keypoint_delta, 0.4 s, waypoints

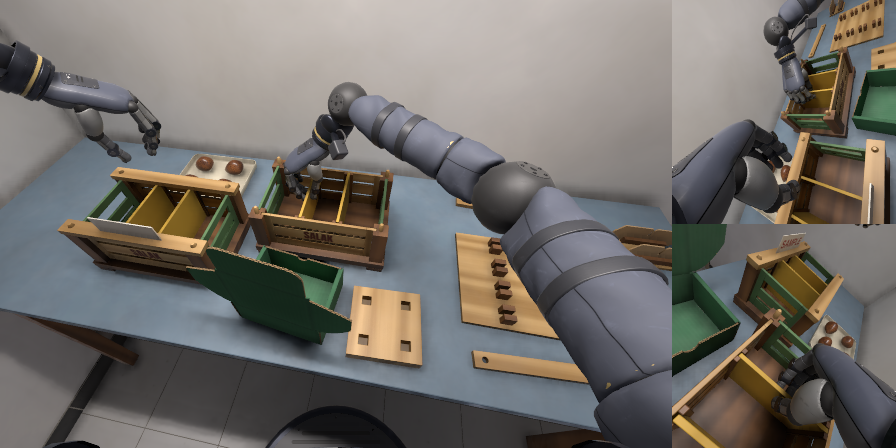R -62 488 472, 10 99 -7, -99 10 2, 3, tips 15 38 125, 21 57 124, 4 54 122, -12 65 122, -28 68 110. L -341 321 414, 0 100 0, -84 0 -54, 24, tips 15 -27 124, 21 -67 126, 4 -66 125, -12 -67 122, -27 -69 109. Base. Head 0 52. Camera 607, 0 78 62, 100 0 0

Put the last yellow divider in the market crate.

R500501500508499500493500500t500496500i500505500m500505500r500505500l500505500 L500500500496500498504500503t500500500m500500500r500500500l500500500 B500500500 E501500
